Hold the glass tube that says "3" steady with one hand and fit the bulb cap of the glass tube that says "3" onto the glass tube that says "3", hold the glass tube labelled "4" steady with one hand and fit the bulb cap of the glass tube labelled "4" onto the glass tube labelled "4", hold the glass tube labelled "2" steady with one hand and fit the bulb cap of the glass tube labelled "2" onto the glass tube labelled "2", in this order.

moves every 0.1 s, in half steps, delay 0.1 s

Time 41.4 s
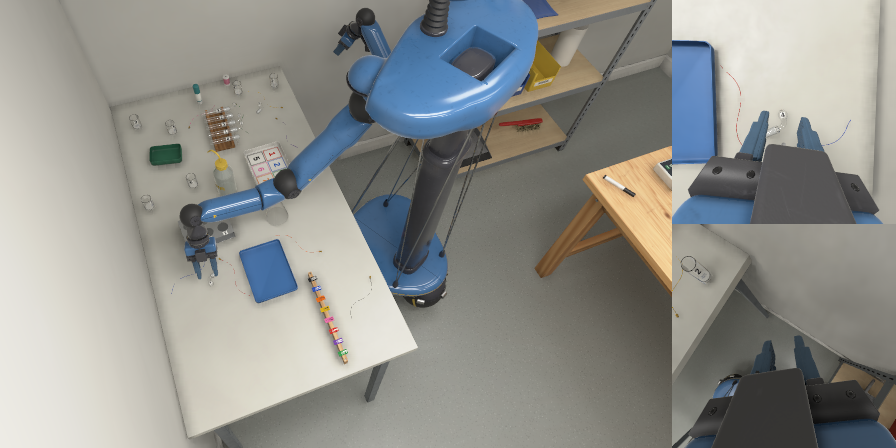C558 R511866699458587526544494590030e578864638 L404891443511590459402502479043e469839503

hold
hold
hold
L500500500
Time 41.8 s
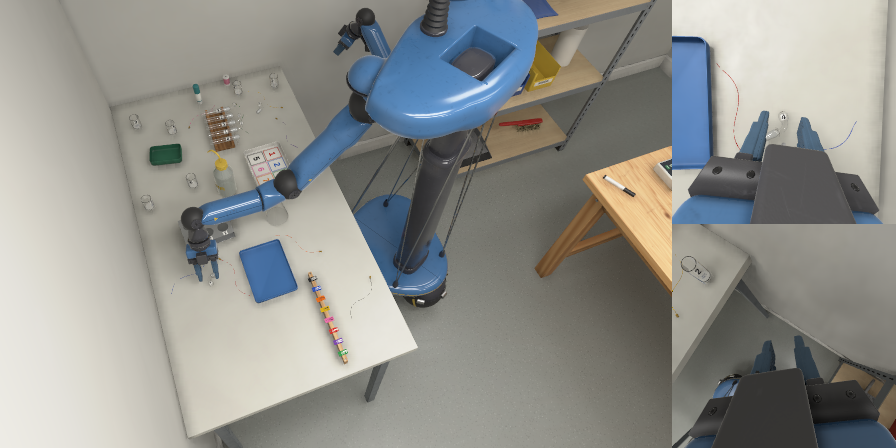C558 R511866699458587526544494590030e578864638 L404892443510590459402502479043e470840503

hold
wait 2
L500506500501500501500
L499516499
L500526497
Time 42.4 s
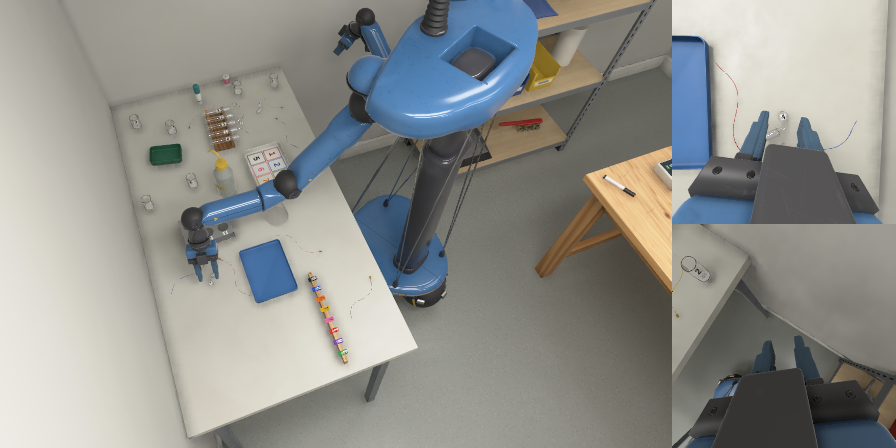C558 R511866699458587526544494590030e578864638 L404893443510591459402501479043e470839503

L498530496
L498526496
L500518497
L501510499
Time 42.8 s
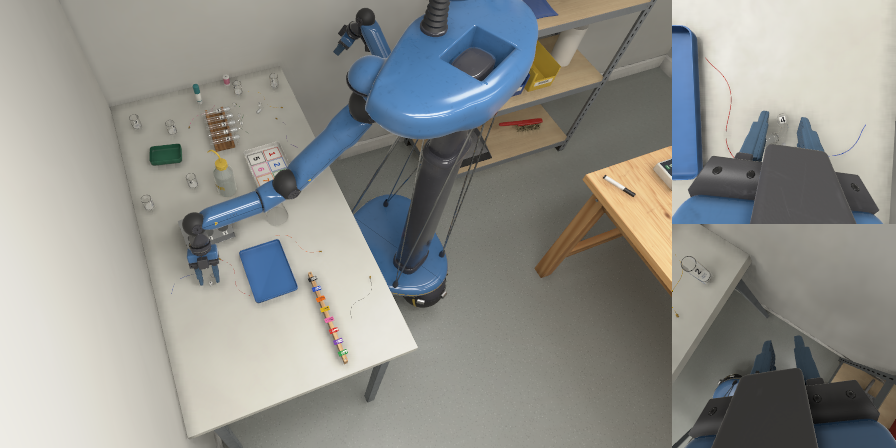C558 R511866699458587526544494590030e578864638 L404899442510591459402501479043e469838502

hold
hold
L500500500500500500460
L500500500500500500460
L500498500500500500460
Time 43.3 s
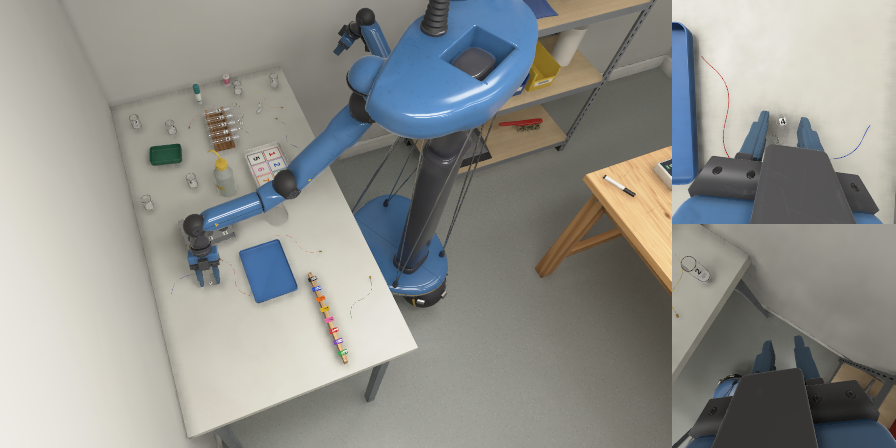C558 R511866699458587526544494590030e578864638 L404900442510591459402501479043e469839502

L500498500500500500463
hold
hold
R499500499 L500498500
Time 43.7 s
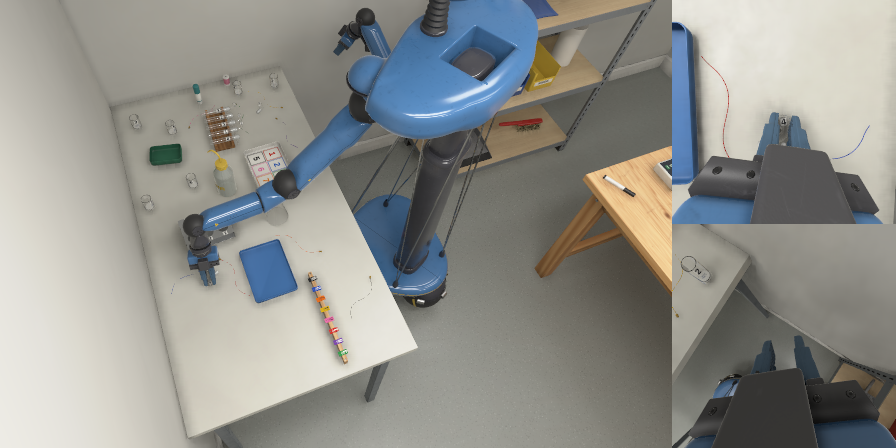C558 R511866699458587526544494590030e578864638 L404900442510591459402501479016e469838502

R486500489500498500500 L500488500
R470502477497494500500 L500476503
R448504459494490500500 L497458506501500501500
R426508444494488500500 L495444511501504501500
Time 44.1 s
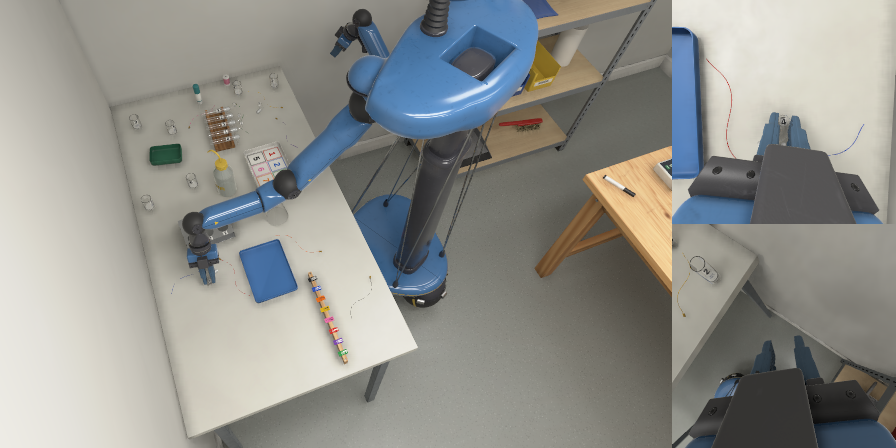C558 R504866693457588522540496592030e576863637 L404894443509591460402500479016e470839503

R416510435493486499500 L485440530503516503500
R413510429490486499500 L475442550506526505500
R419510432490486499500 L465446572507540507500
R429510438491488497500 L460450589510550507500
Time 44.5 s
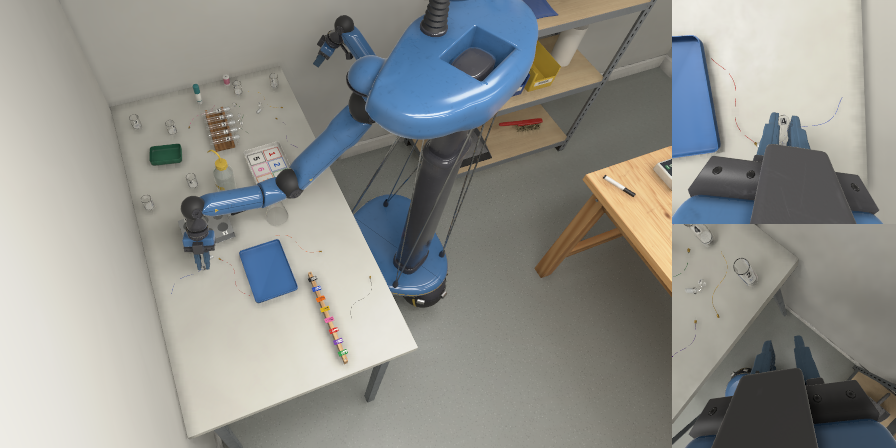C558 R485869678457589512530501595030e567861636 L399881453497593462400497499016e472843507

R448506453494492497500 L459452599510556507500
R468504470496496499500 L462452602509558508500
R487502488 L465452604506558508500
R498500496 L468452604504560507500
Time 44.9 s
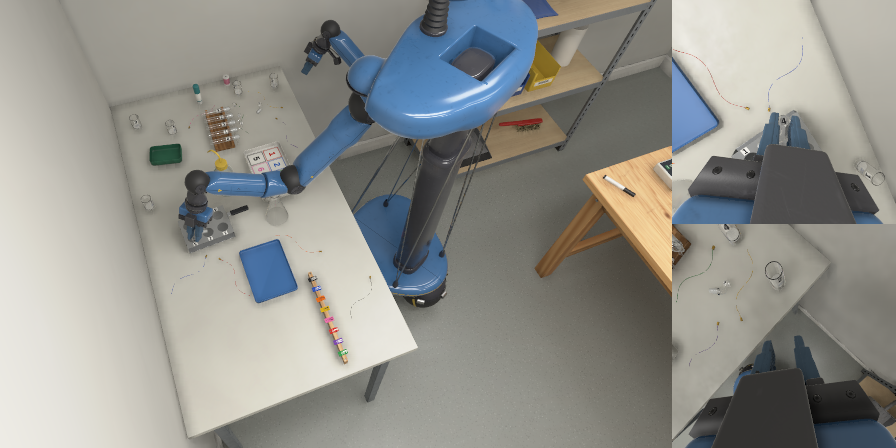C558 R477870671458590508527504596030e562859635 L390871476478594473409490541016e473847515

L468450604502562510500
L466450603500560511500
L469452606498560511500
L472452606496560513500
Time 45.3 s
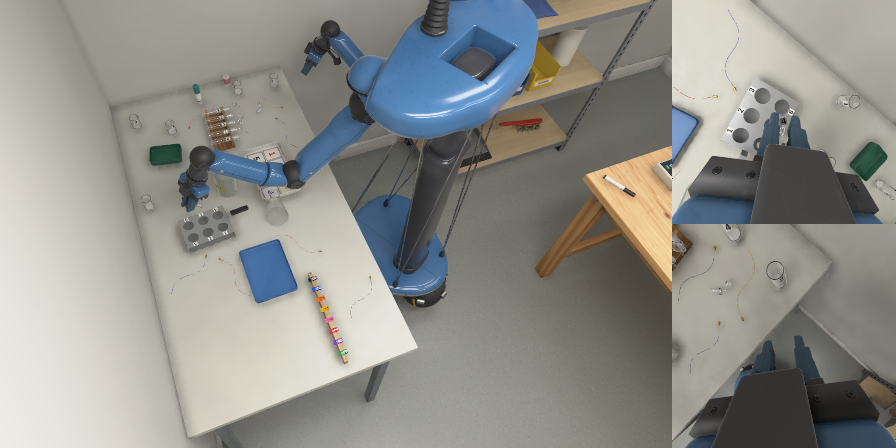C558 R477870671458590508527504596030e562859635 L383859499461591487439485577016e473848521

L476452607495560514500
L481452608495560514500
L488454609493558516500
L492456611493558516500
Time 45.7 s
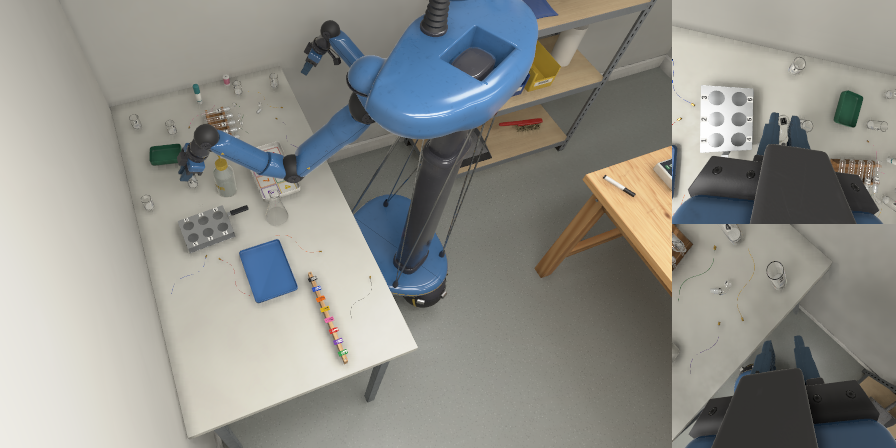C558 R477870671458590508526504596030e562859635 L379849523449586504481485597016e472848527

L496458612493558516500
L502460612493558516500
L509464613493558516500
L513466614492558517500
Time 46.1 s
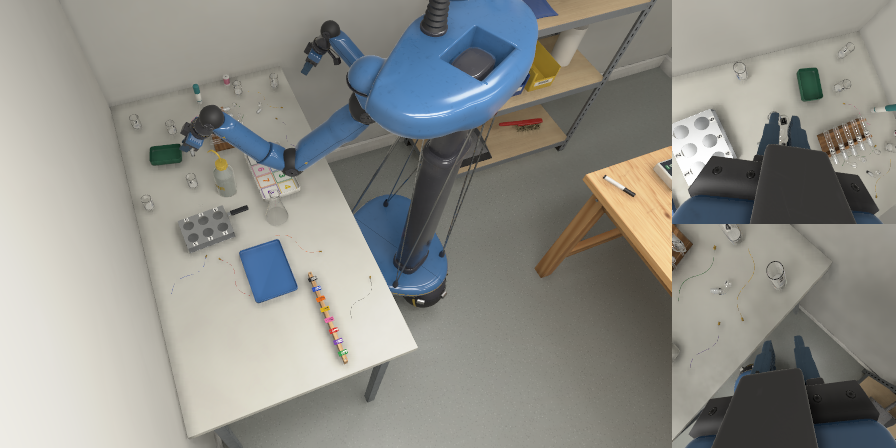C558 R477870671458590508527504596030e562859635 L380840549445580523527491596016e471848534

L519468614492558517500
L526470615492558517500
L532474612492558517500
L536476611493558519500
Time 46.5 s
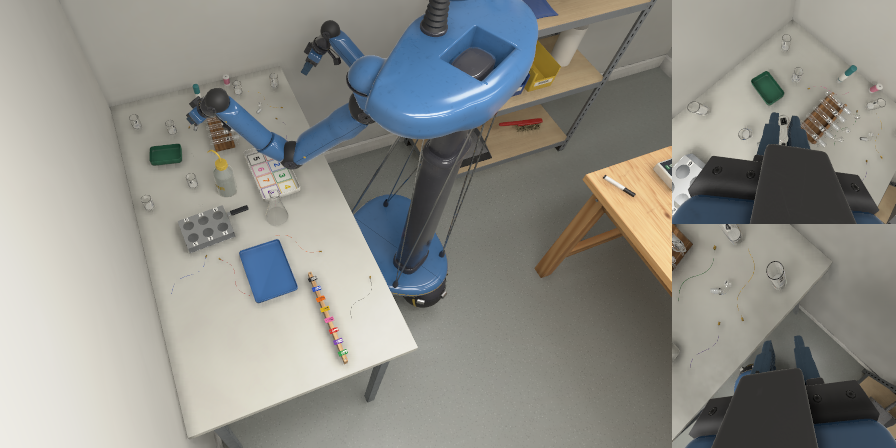C558 R477870671458590508527504596030e562859635 L385834574449575542567504575016e471847542

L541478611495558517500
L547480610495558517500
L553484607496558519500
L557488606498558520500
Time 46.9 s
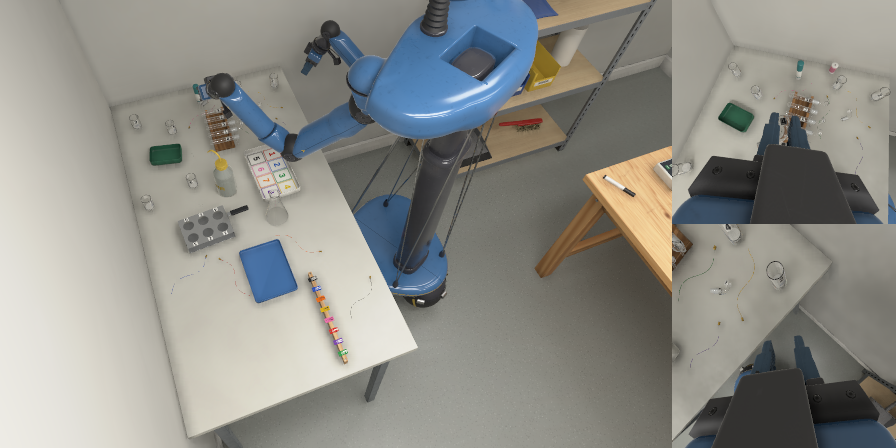C558 R477870671458590508527504596030e562859635 L396830599461571559591518538016e471846549

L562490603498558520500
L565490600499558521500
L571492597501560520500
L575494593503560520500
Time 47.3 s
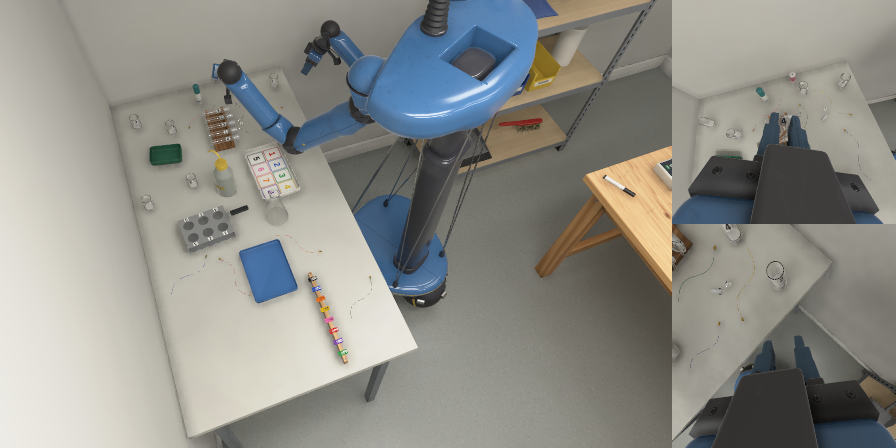C558 R477870671458590508527504596030e562859635 L410828621481567572594533495016e473846557

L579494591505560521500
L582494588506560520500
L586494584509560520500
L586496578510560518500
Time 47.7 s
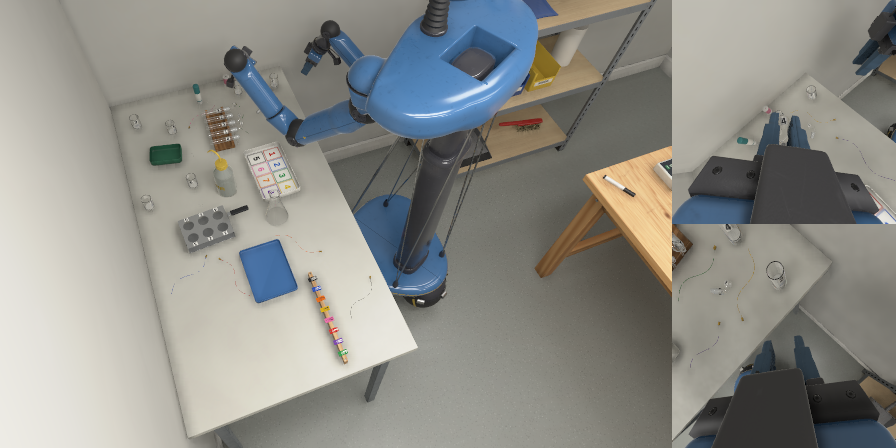C558 R477870671458590508527504596030e562859635 L429827641506562578576548456016e476844565

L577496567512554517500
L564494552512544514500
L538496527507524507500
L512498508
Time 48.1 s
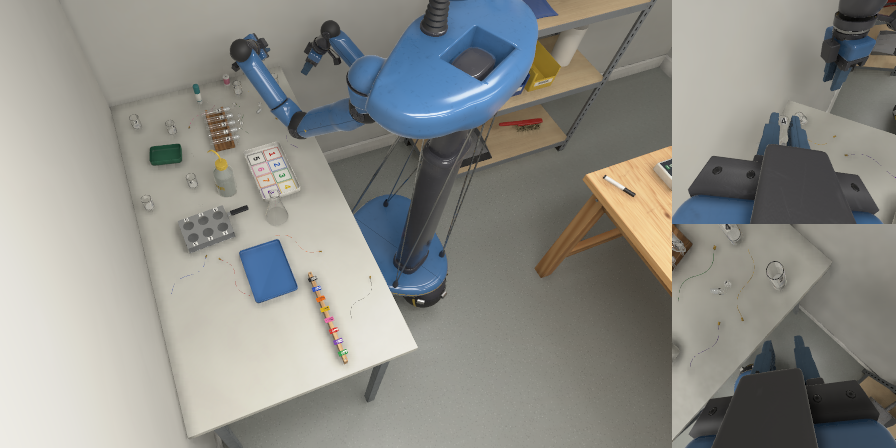C558 R477870671458590508527504596030e562859635 L442826652525558578554558439016e477843570

hold
hold
hold
B500499505
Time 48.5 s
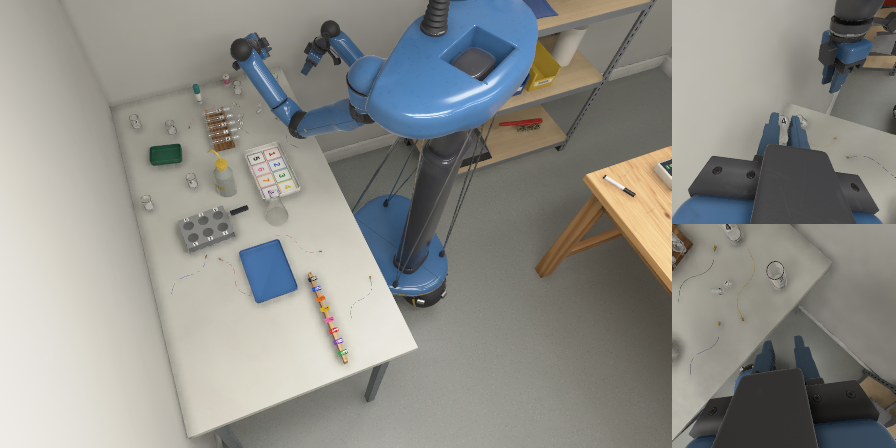C558 R477870671458590508526504596030e562859635 L442826652526557578554559439016e478843571

B500499514
B501498525
B501497535
B501495545
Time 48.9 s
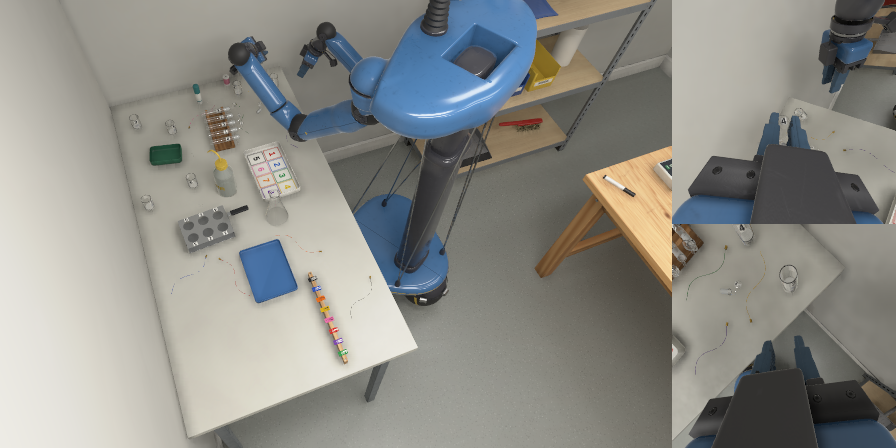C558 R470870664457590505519504598030e557859635 L437826643520557579558559443016e478843564

B501495553
B502494560
B502494566
B502493571
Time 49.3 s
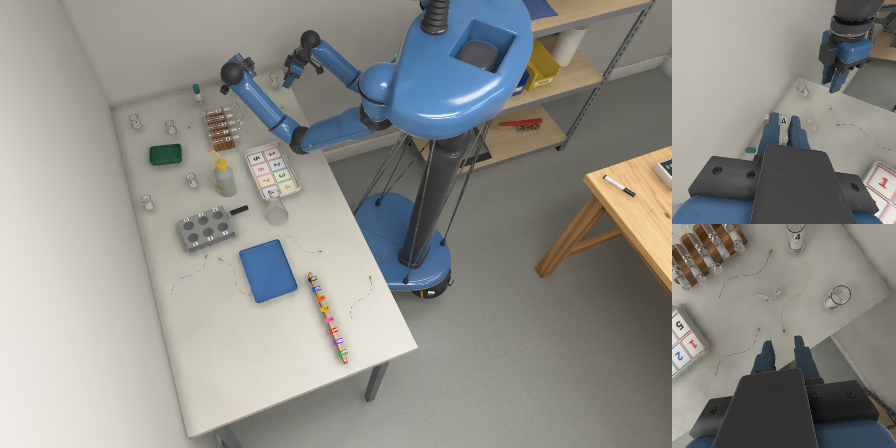C558 R456870648457590498504504600030e549859633 L427826622507557582566559453016e479843553

B502493574
B502493577
B502493578
B502493577
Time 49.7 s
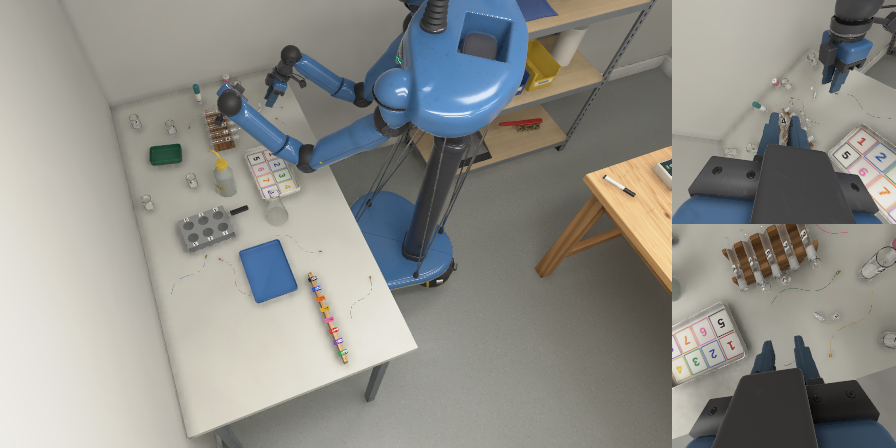C558 R439870616459590487478504597030e531859625 L417826583486557581576559472016e487843528

B502493574
B502493571
B501494566
B501494560
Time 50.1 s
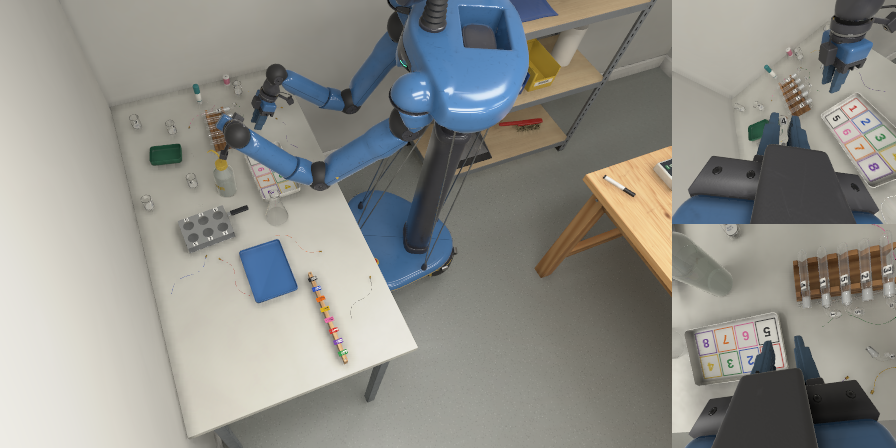C558 R432870590462590479459504591030e522859618 L417826553470557576580559487016e495843515

B501495552
B501496544
B501497535
B501497525
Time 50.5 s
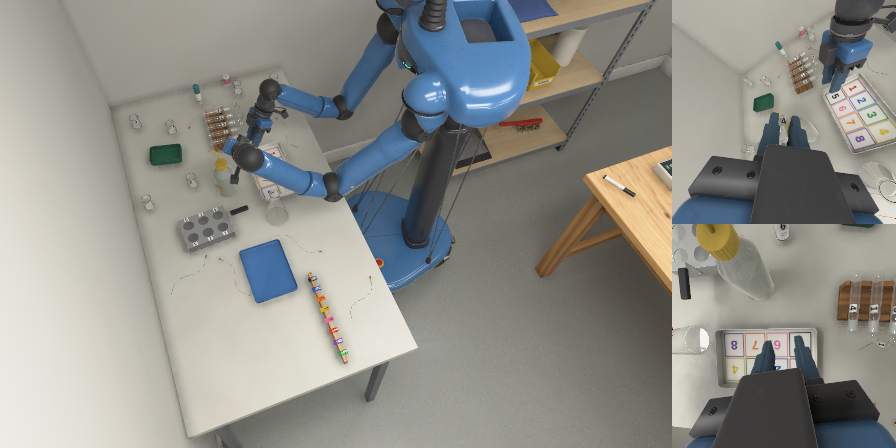C558 R431870569466590474446504584030e515859609 L422826531459557571581559500016e505843504

B501498515
hold
hold
R486500512501504499500 L505508515501502499500 B500500500
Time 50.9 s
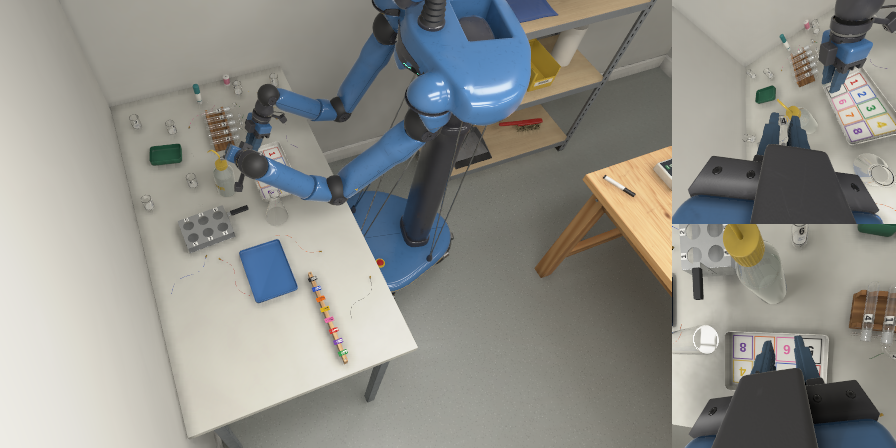C558 R430870564467590472443504582030e512859607 L423826525456557569581559503016e508843501

R471502525500508497500 L509518534503504497500
R449504543501512496500 L513530559504508496500
R431506561503516491500 L518542580504512493500
R421506572502518489500 L524550591503512491500
